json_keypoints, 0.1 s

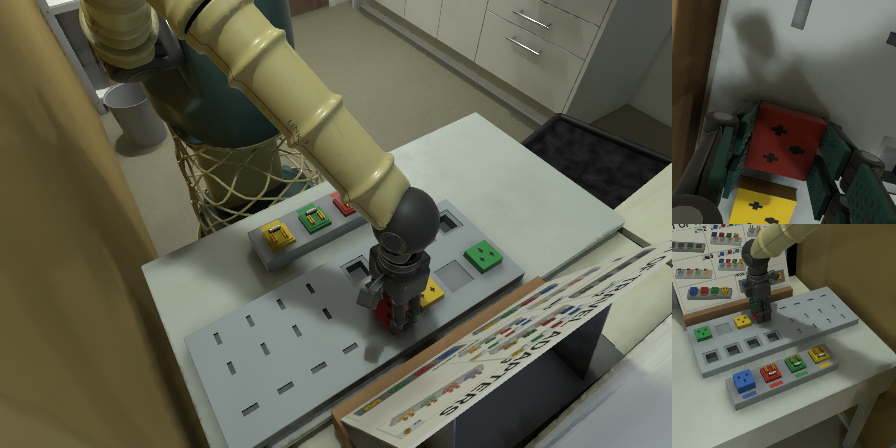R 809 -66 52, 0 -1 -100, -100 3 0, 50. Camera 1062 -315 705, -55 32 -77, 55 84 -4
{"arm": {"points": [810.0, -65.1, 171.6, 844.2, -67.1, 51.5, 774.7, -64.8, 51.8]}}

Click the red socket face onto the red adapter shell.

{"arm": {"points": [805.7, -63.2, 192.6, 835.1, -65.0, 72.5, 775.4, -63.0, 72.7]}}
